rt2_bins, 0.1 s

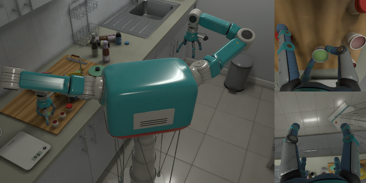R 361 -344 300, 0 0 -100, 0 100 0, 126, tips 0 -73 123, 72 0 123, 0 72 123, -72 0 123. L 239 526 37, 0 0 -100, 8 -100 0, 39, tips 0 26 123, 94 0 111, 0 -26 123, -94 0 111. Base. Camera -930 267 1167, 74 -17 -66, -21 -98 2

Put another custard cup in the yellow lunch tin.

0 128 128 128 128 128 128 0 128 128 128 128 128 128 128 128 128 128 128 128 128 128 128 128 128 128 210 128 126 127 125 128 130 128 131 127 131 128 130 128 128 128
